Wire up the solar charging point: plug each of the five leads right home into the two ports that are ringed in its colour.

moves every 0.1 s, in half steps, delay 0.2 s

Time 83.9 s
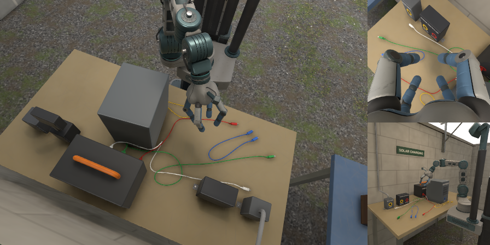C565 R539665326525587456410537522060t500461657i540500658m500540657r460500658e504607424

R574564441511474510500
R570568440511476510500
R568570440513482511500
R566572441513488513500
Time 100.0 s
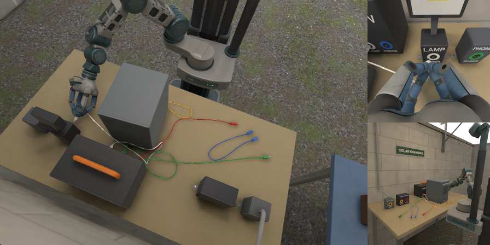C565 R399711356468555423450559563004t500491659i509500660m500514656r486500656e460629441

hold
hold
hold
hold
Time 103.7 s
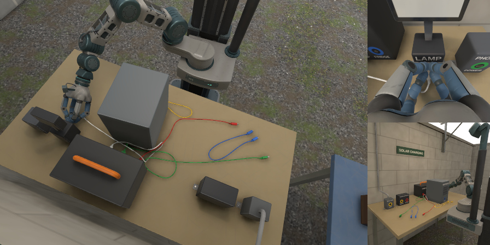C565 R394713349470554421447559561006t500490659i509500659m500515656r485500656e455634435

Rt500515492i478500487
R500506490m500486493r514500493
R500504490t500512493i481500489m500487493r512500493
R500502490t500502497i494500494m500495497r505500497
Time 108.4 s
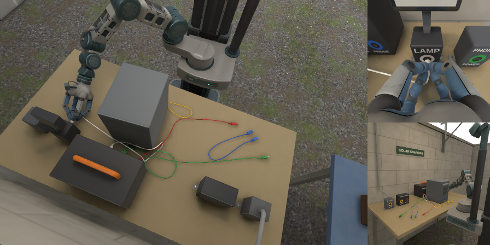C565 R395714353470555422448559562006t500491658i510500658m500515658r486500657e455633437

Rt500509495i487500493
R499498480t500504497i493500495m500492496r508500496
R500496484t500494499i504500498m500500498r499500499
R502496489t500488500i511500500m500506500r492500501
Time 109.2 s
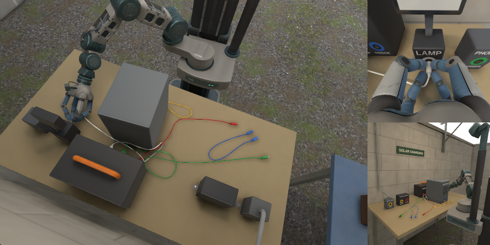C565 R396713351470554421447559560026t500478657i521500658m500523658r477500657e456633437

R500500502
Rr501500500
Rm500499500
R500502502
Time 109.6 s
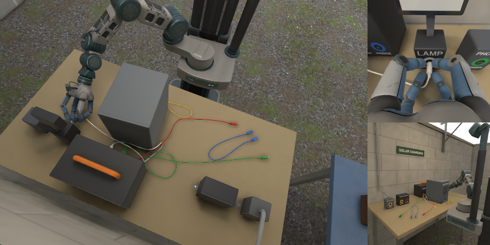C565 R396713352471553420446560559027t500477657i522500657m500524658r477500657e456634438

R503506503502502500500
R504508507
R501504506502502501500
R499502504
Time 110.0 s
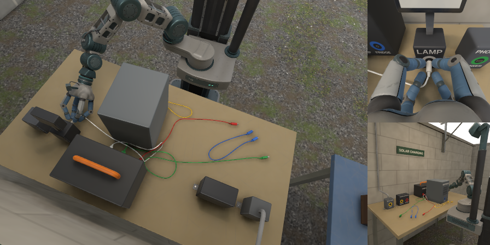C565 R396715353470554421447559561027t500477657i522500657m500523658r478500657e456634438

hold
Rt500504500i495500500m500494500r504500500
hold
Rt500504500i495500500m500494500r504500500
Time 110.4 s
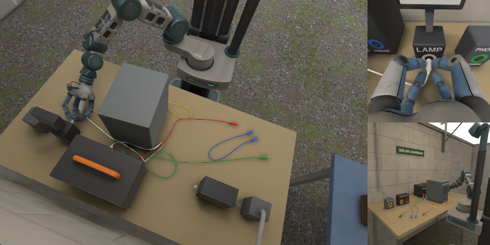C565 R396715353469554422447559561022t500479657i521500657m500521658r479500657e456633438

Rt500505500i495500500m500494500r505500500
Ri495500500m500494500r505500500
Rt500505500i495500500m500497499r505500500
Rt500505500i495500500m500500499r501500500
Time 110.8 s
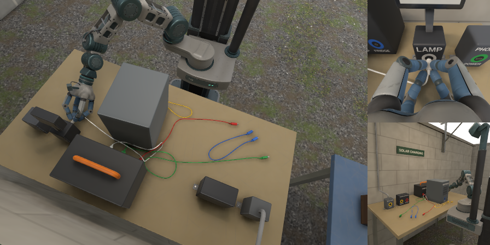C565 R396715353469554422447559561011t500485657i515500658m500515658r484500658e456633438

Rt500505500i495500500
Rt500505500i495500500r500500499
Rt500502499i496500498m500495498r505500498
Rt500505497i492500495m500489496r511500496
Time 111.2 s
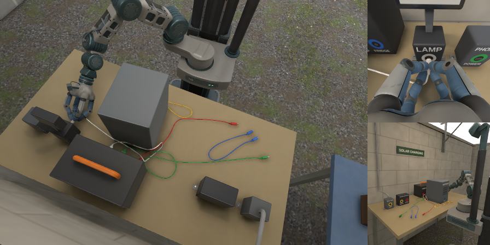C565 R396715353469554422447559561009t500489658i512500658m500516658r483500658e456633438

Rt500506496i490500494m500487495r513500495
hold
R499498496
R496496493
R495494489i490500495m500488494r512500494
R494496485t500506497i489500494m500487493r513500493
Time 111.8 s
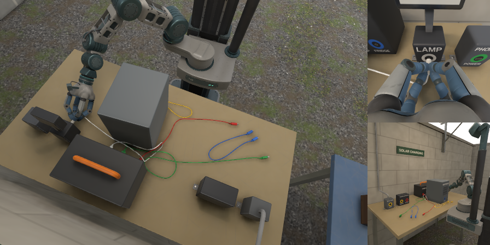C565 R396715353469554422447559561006t500490657i510500657m500515658r485500658e456633438

R493498481t500507497i488500494m500486493r515500493
R494500477
R496498476498498500500t500507496i488500493
R497500480m500486493
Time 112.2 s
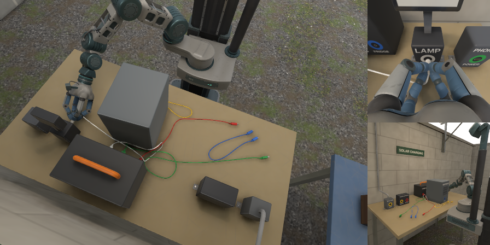C565 R395714353469555422448559562005t500490657i510500657m500514658r486500658e456633437

hold
hold
R498500490t500506497i490500494m500488493r513500493
R499500496t500499499i498500497m500495496r505500496
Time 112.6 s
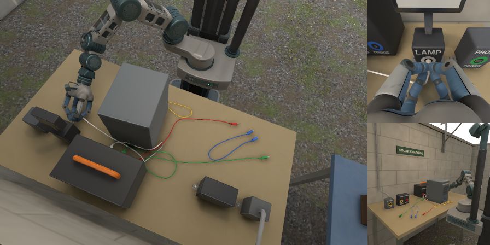C565 R395714352470555422447559561005t500490656i510500657m500514658r485500658e456634437

R500500498t500492501i507500500m500503499r497500499
Rt500490501i510500501m500506500r494500500
R500500500m500506500r494500500
R500498502m500505501r495500501
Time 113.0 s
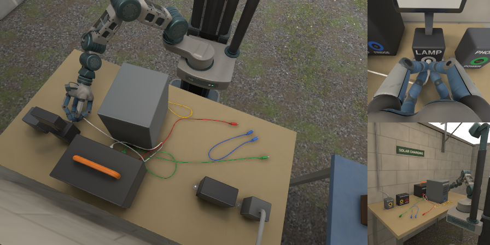C565 R395714352470554421447559561015t500484657i515500657m500517657r483500657e456634437

R501492506m500502500r498500500
R502484508
R504476509m500499500
R507466511
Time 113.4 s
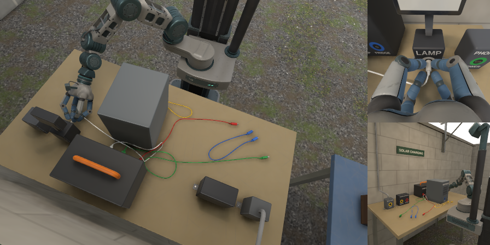C565 R395712353470554421447559561023t500480657i520500658m500521657r479500657e456632438

R520442505504494499500
R533422498506486499500
R542406494508482500500
R546398495508480500500e541462523
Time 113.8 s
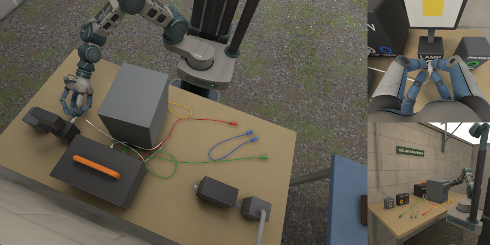C565 R400701354474555421444558559022t500480657i520500658m500520657r479500657e462625441

R552396495508478500500e538468522
R556398495508478500500e535472516
R561402489508478498500
R567404490508476498500
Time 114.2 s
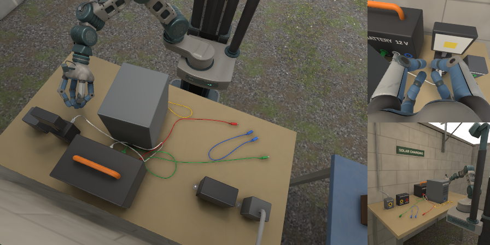C565 R411679353485560422435554554022t500480657i520500658m500520657r479500657e471617446

R571410489508476500500
R577416487508476500500
R585422485508476500500
R589428485508476500500
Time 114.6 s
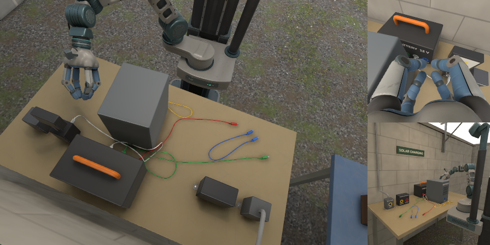C565 R427659351498565424427551545022t500480657i520500658m500520657r479500657e476613446

R596440481506474501500
R602452479506474501500
R608462480506476501500
R612474479506476501500
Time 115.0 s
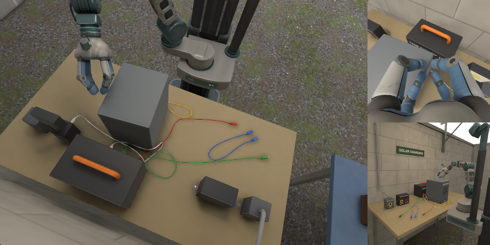C565 R447646348511569428419548534022t500480657i520500658m500520657r479500657e481610443

R616490476506476501500e524494490
R614500476504478501500e528494497
R612510479504480501500
R612518479502480501500
